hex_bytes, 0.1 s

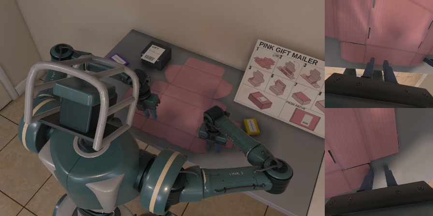R 211 1085 617, 12 99 -7, 89 -14 -44, 30. L -50 1033 743, 23 97 -12, 87 -26 -42, 25. Base. Camera 1964, 0 80 60, 100 0 0

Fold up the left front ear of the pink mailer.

8037FA81C800800800FFF8097DD8AE800800800FFE800800800
